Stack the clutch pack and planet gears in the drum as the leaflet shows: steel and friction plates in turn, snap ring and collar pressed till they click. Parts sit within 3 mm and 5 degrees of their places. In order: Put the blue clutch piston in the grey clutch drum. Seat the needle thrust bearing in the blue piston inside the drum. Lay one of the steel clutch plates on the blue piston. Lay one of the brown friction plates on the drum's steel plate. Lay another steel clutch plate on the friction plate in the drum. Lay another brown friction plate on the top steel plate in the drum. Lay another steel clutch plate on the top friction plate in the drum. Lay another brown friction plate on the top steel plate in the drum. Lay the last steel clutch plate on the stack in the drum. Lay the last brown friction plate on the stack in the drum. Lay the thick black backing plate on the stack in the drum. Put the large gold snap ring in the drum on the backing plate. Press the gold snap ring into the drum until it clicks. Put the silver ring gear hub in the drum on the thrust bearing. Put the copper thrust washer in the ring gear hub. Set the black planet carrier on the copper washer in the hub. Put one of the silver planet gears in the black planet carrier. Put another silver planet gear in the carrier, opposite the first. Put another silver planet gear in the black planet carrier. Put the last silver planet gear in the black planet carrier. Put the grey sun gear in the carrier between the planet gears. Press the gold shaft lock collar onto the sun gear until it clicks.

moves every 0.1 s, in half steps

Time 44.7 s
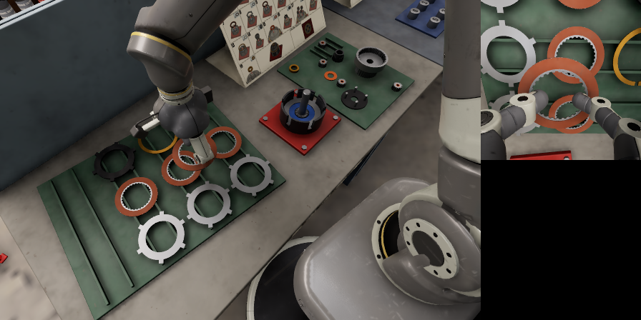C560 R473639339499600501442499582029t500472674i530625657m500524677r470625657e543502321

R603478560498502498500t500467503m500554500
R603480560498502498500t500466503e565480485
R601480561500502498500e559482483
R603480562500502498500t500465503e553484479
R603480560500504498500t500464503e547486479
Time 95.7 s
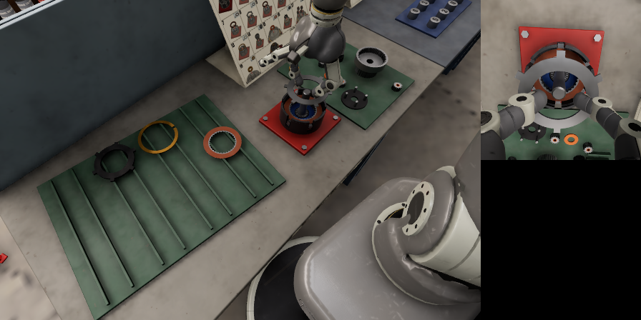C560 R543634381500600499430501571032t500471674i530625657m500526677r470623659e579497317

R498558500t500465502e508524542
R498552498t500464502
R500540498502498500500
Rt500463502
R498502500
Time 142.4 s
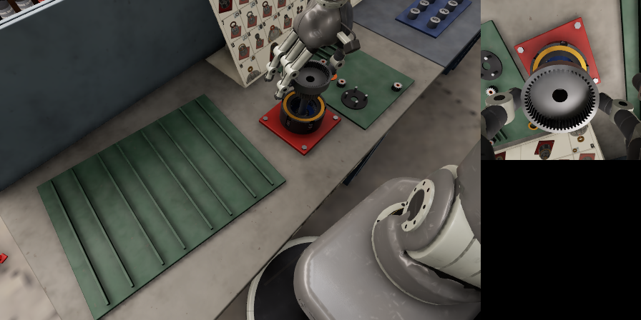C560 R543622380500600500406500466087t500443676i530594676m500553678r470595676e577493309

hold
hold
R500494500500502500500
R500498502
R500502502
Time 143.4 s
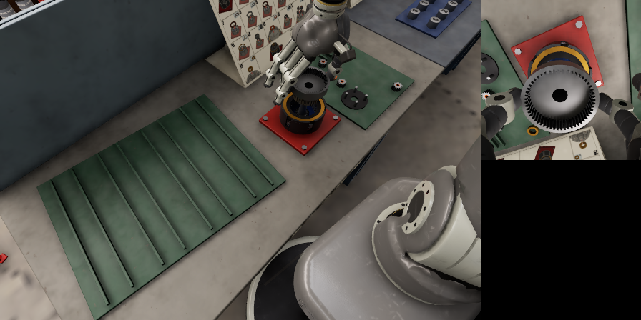C560 R543629380500600500406500467087t500443676i530594676m500553678r470595676e578495313

R500536500
R500536498
R500536498
R500536500
R500532500
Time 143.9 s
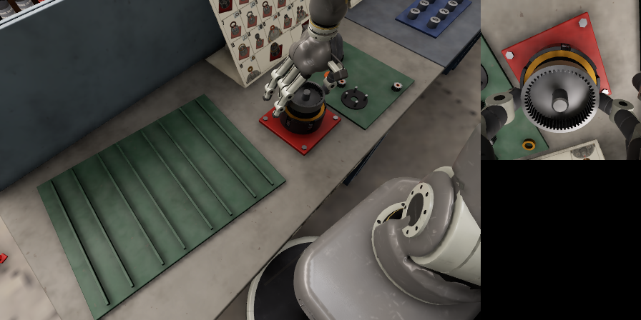C560 R543641380500600499406500467087t500443676i530594676m500553678r470595676e579499322

R500532498t500521498m500469495
R500518498t500507500m500489500
Rt500499500m500501500
Rt500498500m500502500
Rt500497500m500503500
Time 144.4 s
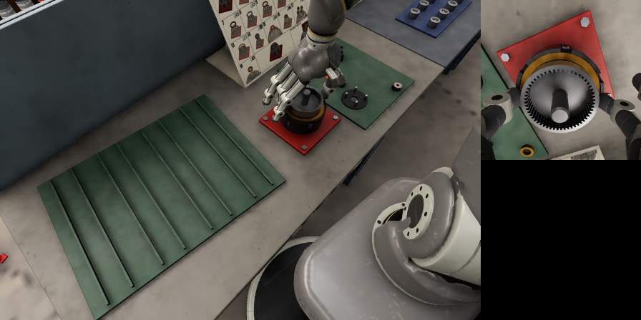C560 R543644380500600500406499467093t500440676i530594676m500556678r470595676e579501325

hold
hold
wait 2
R500480500
R500458500t500496500i500514493m500508500r500514493
R504446504500502498500t500495500i500517491r500520489
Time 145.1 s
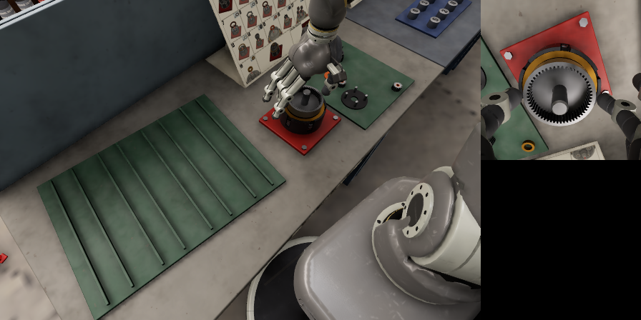C560 R543641380500600500406500467095t500439676i530595676m500557679r470595676e579499321

R509446513500506500500t500491499i500528482m500496499r500527482
R522464533500512500500t500500499m500490499e513498491
R535488552500520500500m500489500
R546514573498528500500m500488497
R554534583500532500500t500507500m500488493r500502499
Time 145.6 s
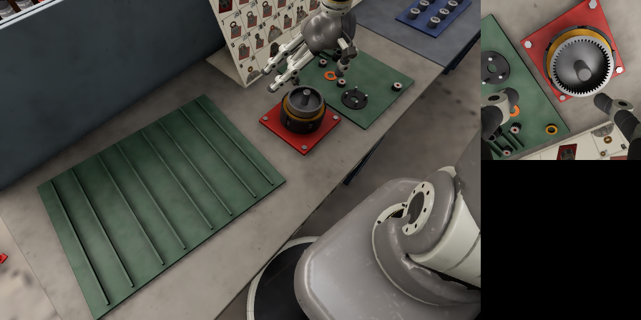C560 R550632391500600500402500482092t500435676i530624657m500551678r470624657e582500322

R556546585500534500500t500510500m500488488
R556550583502534500500t500512500m500489485
R554554581502532498500t500511500m500496492
R552558577502530498500t500510498m500496494
R546562571502528500500t500512491
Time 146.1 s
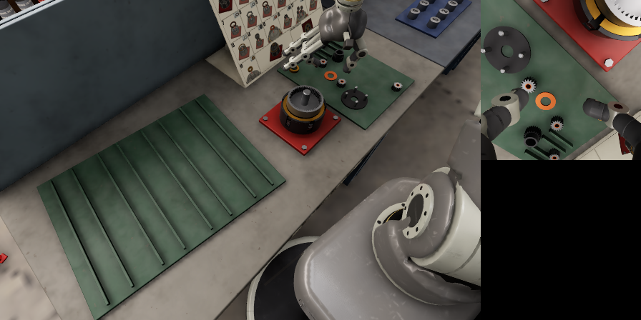C560 R565647414500600499401500513064t500449676i530624657m500536662r470625657e587515341

R541562560502524500500t500512486
R526554539502516500500t500511486
R511540521504508498500t500509497i500499501m500493497r500498501
R504522506t500497503i500500499m500501500r500499500
R502506502502500500500t500499499m500501500r500501499
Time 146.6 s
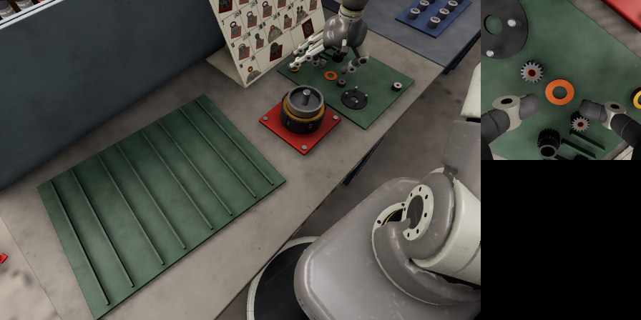C560 R571659423500600500404500526044t500464664i530624658m500530659r470623658e588526350

R500500500t500501495i500501499m500501500r500502499
Rt500507497i500500499m500489496r500497503
Rt500498501i500504496m500501501r500499501
Rt500499499m500502501
Rt500498497i500503497m500507502r500505496
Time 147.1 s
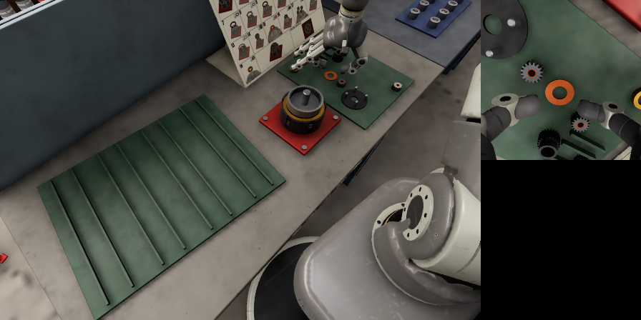C560 R571659423500600500403500526041t500465661i530619662m500529659r470621660e589526350

hold
Rr500502498
Ri500507494
hold
hold
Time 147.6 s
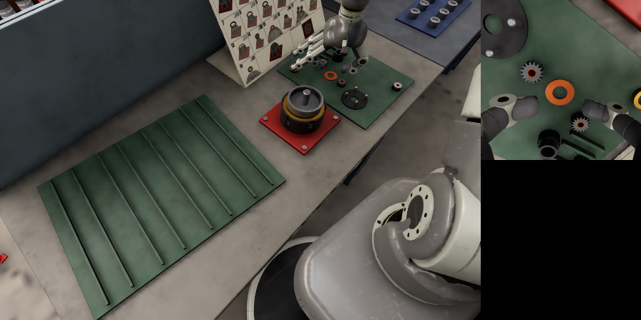C560 R571659424500600500403500526047t500464658i530621660m500534660r470625657e589526350

R498514500
R498528500
R500530500e505518512
R500524500e508514508
R500514498
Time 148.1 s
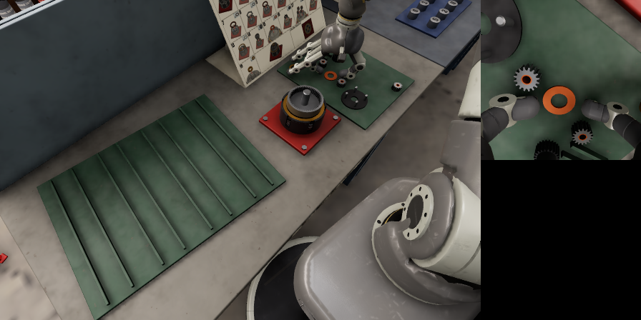C560 R571665423500600500403500526047t500464658i530624658m500534660r470625657e589530353

hold
hold
Rt500503500m500496500
Rt500511500m500488500
hold
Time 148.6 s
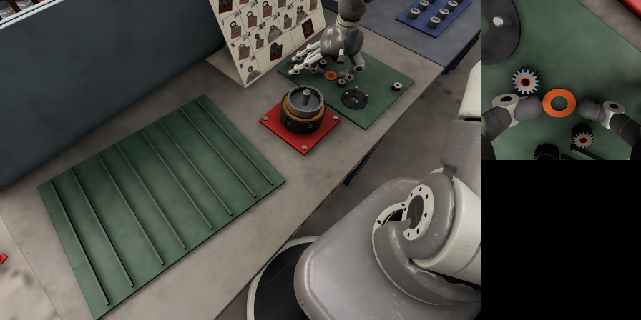C560 R571666423500600500403500526035t500469658i530624658m500527660r470625657e589530353

Rt500512500m500488500
Rt500507500m500494500
Rt500502497i500499500m500492496r500497502
Rt500507494i500496503m500484491r500493506
Rt500511492i500492506m500478487r500493506
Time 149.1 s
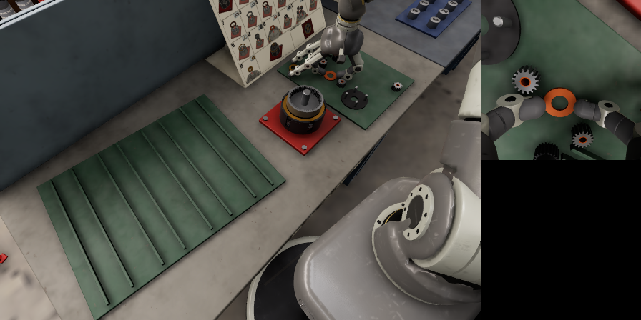C560 R571666423500600500403500526031t500470658i530619662m500524660r470620660e589530353

Ri500493506m500479489r500492506
R502498500t500515493i500493506m500478489r500492506
R502496500i500493505r500492506
R502492498i500493505r500492505
R502488498r500492505
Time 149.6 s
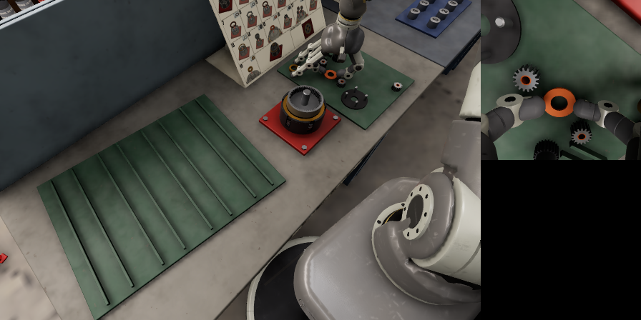C560 R571664423499600500403499526031t500470659i530610669m500524660r470610668e590529352

R502488500i500497502r500492505
R500488500r500492505
R498492500r500492505
hold
Rr500496502
hold
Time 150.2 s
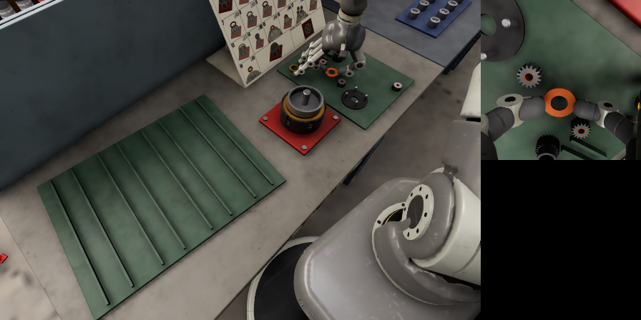C560 R571662423500600500403500526031t500470659i530605672m500524660r470599675e589528351

R500496498
R494484492r500498500
R487468481
R474454461r500497501
R463446444
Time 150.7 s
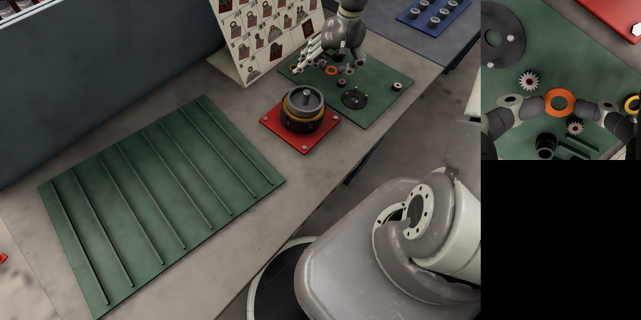C560 R568656419500600500403500526031t500470659i530605672m500524660r470596676e588521347

R454442431
R450444425
R450446423
R448446423
R446450421
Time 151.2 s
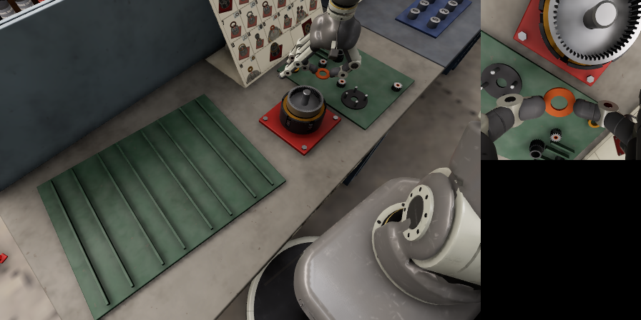C560 R555640399500600501403500526031t500470659i530605672m500524660r470594676e581504330

R446454421
R452466429
R461482440
R472502460
R485516479
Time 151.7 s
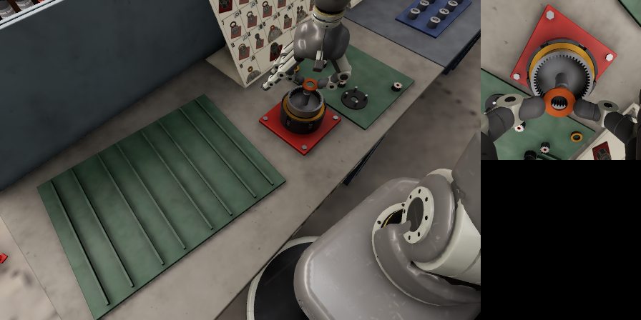C560 R543633381500600501403500526031t500470659i530605672m500524660r470594676e574496316

R494514492
R500504498498500500500
hold
hold
R500502502
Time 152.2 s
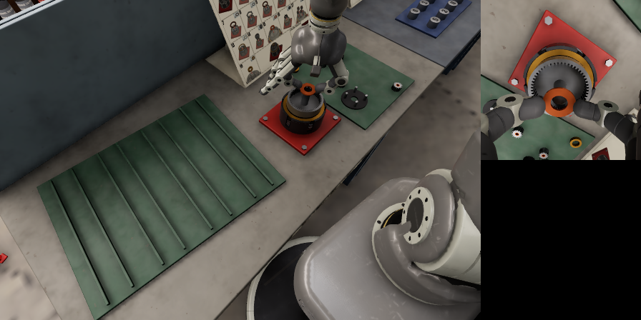C560 R542635380500600500403500526031t500470659i530605672m500524660r470594676e574497317

R500504500
R500508500
R500512500
R500518500
R498522500
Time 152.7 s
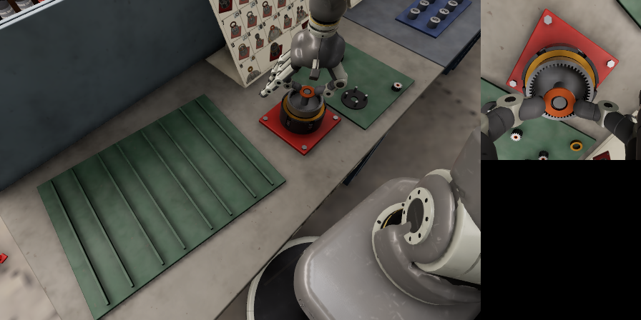C560 R543638380500600500403500526031t500470659i530605672m500524660r470594676e574498319

R500528500e507514522
R500532500t500511494i500502499m500483492
R500522500t500504498i500501500m500494498
Rt500499500m500501500
Rt500498500m500502500
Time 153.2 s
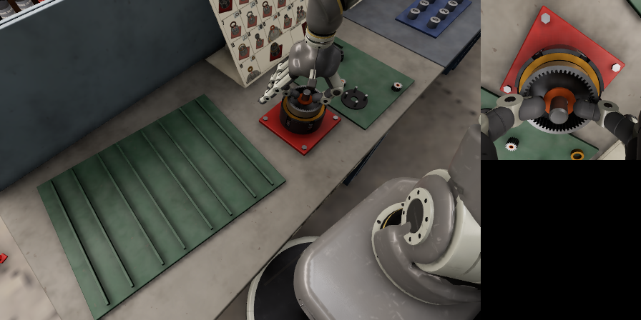C560 R542644380500600500403500526031t500470659i530606672m500524660r470594676e575500324

Rt500496500m500504500
Rt500494500i500503498m500506500r500504498
Rt500496500i500508494m500506500r500516492
Ri500514489r500520489
Rt500499500i500512491r500519488
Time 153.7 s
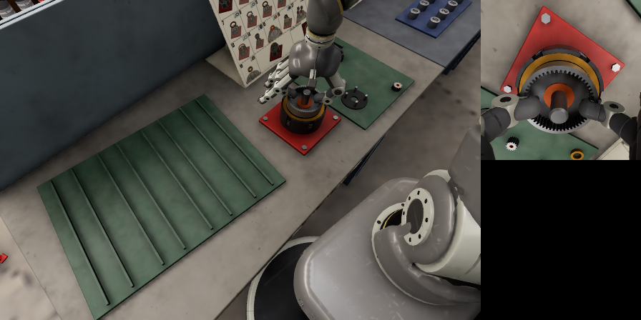C560 R542644380500600500403500526041t500466658i530606671m500530660r470603672e575500324

Rt500499501i500517487m500497499r500516488
Rt500502500i500510492m500492497r500506495
Rt500506497i500503498m500489496r500494504
Rt500501499i500505496m500503501r500505496
hold
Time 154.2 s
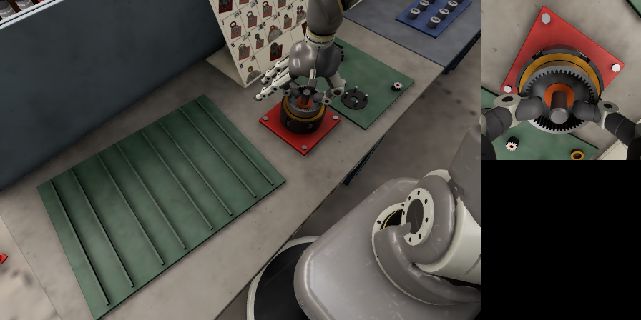C560 R542644380500600500403500526032t500469657i530618663m500523657r470617663e575500324

Ri500506495
Ri500504496
R500484500
R500464500
R504456500500504500500i500504496
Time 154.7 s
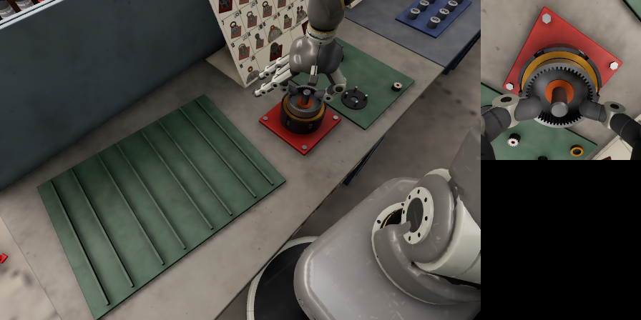C560 R542640380500600500403500526041t500467657i530621660m500531660r470625657e575499321

R510460503500508500500t500499500i500503497m500501500
R525474513500524500500t500494505m500509509
R545488522500544500500t500489514m500511516
R561502525498562500500t500487517i500503497
R571510530500570500500m500508509
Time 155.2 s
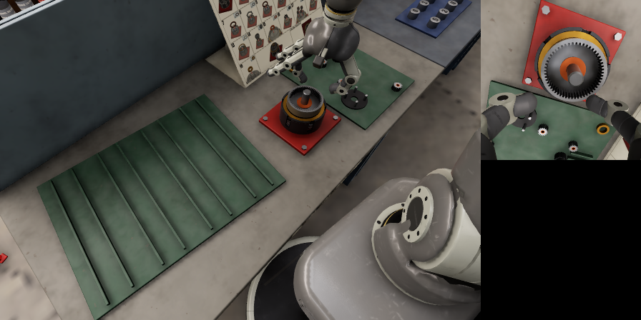C560 R552634384500600500417500556062t500457669i530620661m500542674r470625657e576497317

R576516534500574500500i500503497m500504504
R576518532500576500500i500503497
R576520532500574500500
R576524532502574500500i500503497
R574530532502572498500i500503497
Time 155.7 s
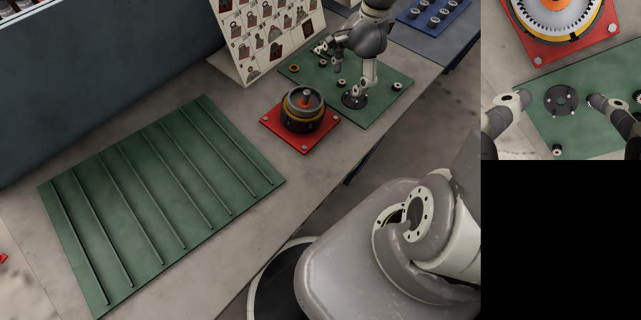C560 R573640393499600500476500597071t500452676i530618663m500547678r470625657e580501324

R569536530500568498500t500499500i500503497e520526537
R553540523500552500500t500499500i500504496e518526535
R533540514502532500500e510522529
R514528505502514498500i500506495
hold
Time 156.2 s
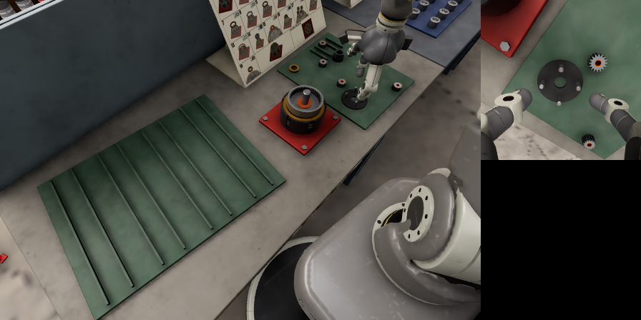C560 R585650399500600500518500598072t500452676i530616665m500546678r470625657e583507333

hold
R498498500500500500500i500505496
Ri500505496
R500502500i500505496
R500512500i500504496
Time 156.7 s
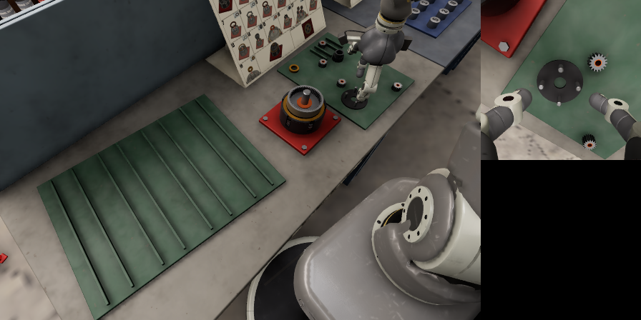C560 R585650399500600500518500598072t500451676i530622660m500546678r470625657e583507333

R500526500i500503497
R500534500
R500534498
R500528500502500500500
R500526500
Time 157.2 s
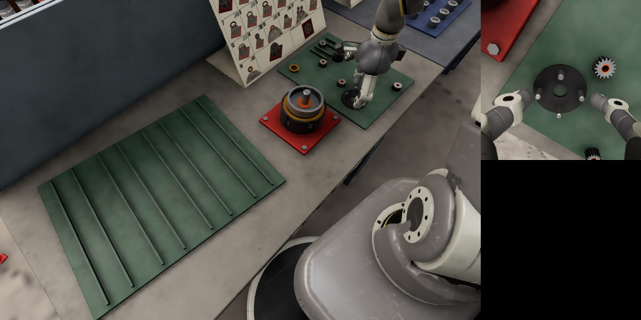C560 R585658399500600500518500598072t500451676i530624657m500546678r470625657e584511338

R500518500
hold
R500500498
Rt500505493m500494491
Rt500509487m500489483
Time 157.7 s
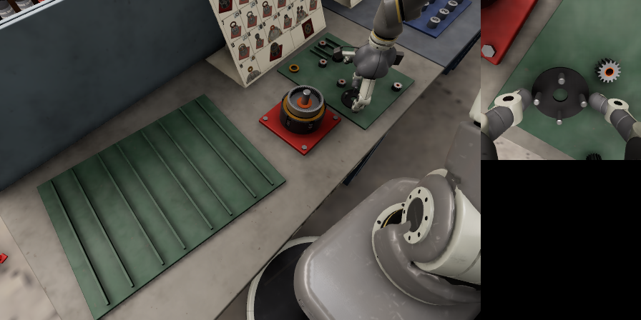C560 R585660398500600500518500598069t500452675i530624657m500545676r470625657e584512339

Rt500510489m500494495
Rt500509498i500497503m500492502r500498502
Rt500512503i500493506m500481503r500494505
Rt500515502m500469495r500491508
R500500500t500516499i500492506r500492507
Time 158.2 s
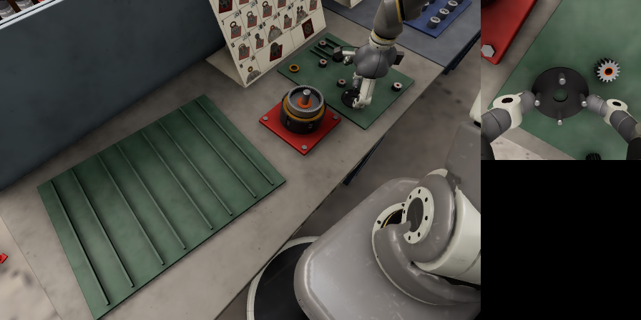C560 R585660399500600501518499598059t500457671i530619662m500539673r470620661e584512339

R500498500t500519493i500492506m500472489r500492506
R500494500i500492506m500473490r500492506
R500490500i500492505r500494504
R500486500i500492505r500498501
R500484500i500492505m500473490
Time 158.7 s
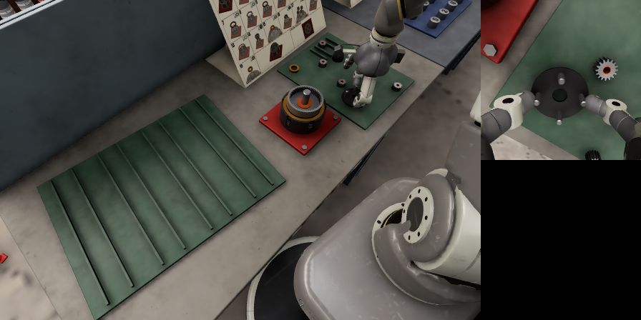C560 R585659399500600500518500598058t500457670i530607670m500539672r470606671e584511338

R500484500t500518495i500492505
hold
hold
hold
hold
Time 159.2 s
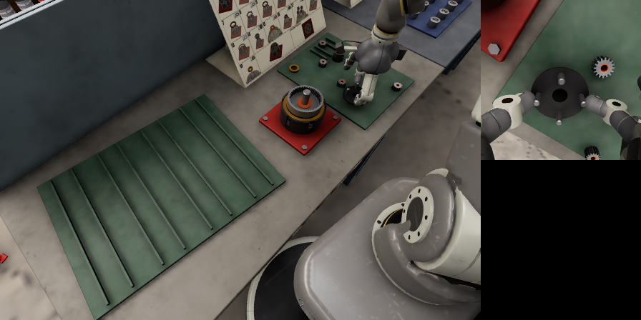C560 R585657399500600500518500598058t500457670i530600675m500539672r470603673e584510337

R494482498
R484462493500498500500
R465442484500496500500
R445434475498494500500
R431432470498492500500
